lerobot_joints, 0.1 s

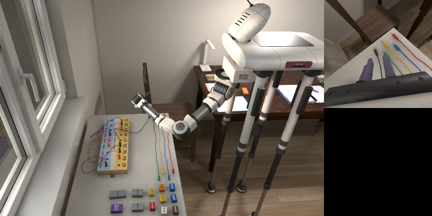R joints -40 64 83 96 -101 -81 -115, 691 -212 868, -29 -58 -76, -89 45 0, 26. Torso joints 673. Base. Camera 735 1275 1907, -8 -82 -56, -100 8 2
{"j1.pos": -39.8, "j2.pos": 64.2, "j3.pos": 83.4, "j4.pos": 95.8, "j5.pos": -100.9, "j6.pos": -80.5, "j7.pos": -115.2, "grip.pos": 24, "t1.pos": 673.2, "forward.pos": 0.0, "left.pos": 0.0, "turn_left.pos": 0.0}

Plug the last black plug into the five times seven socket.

{"j1.pos": -41.9, "j2.pos": 54.5, "j3.pos": 86.0, "j4.pos": 96.1, "j5.pos": -98.3, "j6.pos": -71.0, "j7.pos": -116.3, "grip.pos": 24, "t1.pos": 674.0, "forward.pos": 0.0, "left.pos": 0.0, "turn_left.pos": 0.0}
